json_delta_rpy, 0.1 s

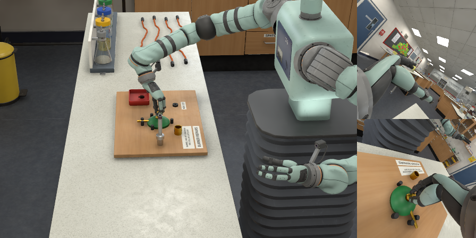R 470 -189 67, 0 -1 -100, -50 87 -1, 4, tips 12 32 105, 21 48 106, 5 48 105. L 234 485 292, 92 -37 11, -32 -90 -30, 81, tips 13 10 103, 18 -89 104, 3 -89 105. Base. Camera 556 1698 1145, -7 -86 -51, -100 8 1

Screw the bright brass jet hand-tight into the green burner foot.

{"right": {"rotation": {"roll": 0.0, "pitch": 0.1, "yaw": -11.3}, "grip": 0.00}, "left": {"position": {"x": -0.3, "y": -0.1, "z": 0.1}}}
